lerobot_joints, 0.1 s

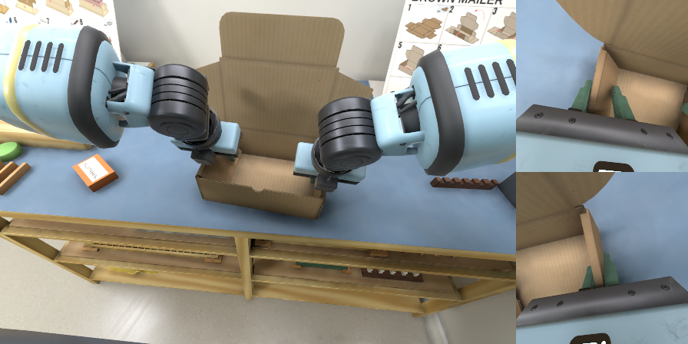R joints 143 24 -118 115 76 -68 101, 517 -96 901, 42 -5 -91, -12 -99 0, 9. L joints 137 34 -108 114 71 -69 80, 545 114 927, 47 -6 -88, -11 -99 1, 36. Torso joints 368. Base. Camera 205 6 1267, 66 5 -75, 8 -100 0
{"right_j1.pos": 143.0, "right_j2.pos": 23.9, "right_j3.pos": -117.9, "right_j4.pos": 114.9, "right_j5.pos": 75.7, "right_j6.pos": -67.8, "right_j7.pos": 100.9, "right_grip.pos": 8, "left_j1.pos": 137.1, "left_j2.pos": 33.6, "left_j3.pos": -108.3, "left_j4.pos": 114.5, "left_j5.pos": 71.3, "left_j6.pos": -68.7, "left_j7.pos": 79.7, "left_grip.pos": 33, "t1.pos": 368.4, "forward.pos": 0.0, "left.pos": 0.0, "turn_left.pos": 0.0}

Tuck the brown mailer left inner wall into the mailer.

{"right_j1.pos": 142.6, "right_j2.pos": 24.0, "right_j3.pos": -118.7, "right_j4.pos": 115.8, "right_j5.pos": 73.0, "right_j6.pos": -67.4, "right_j7.pos": 102.7, "right_grip.pos": 0, "left_j1.pos": 136.2, "left_j2.pos": 33.7, "left_j3.pos": -110.5, "left_j4.pos": 114.3, "left_j5.pos": 69.3, "left_j6.pos": -67.2, "left_j7.pos": 80.3, "left_grip.pos": 23, "t1.pos": 368.6, "forward.pos": 0.0, "left.pos": 0.1, "turn_left.pos": 0.0}
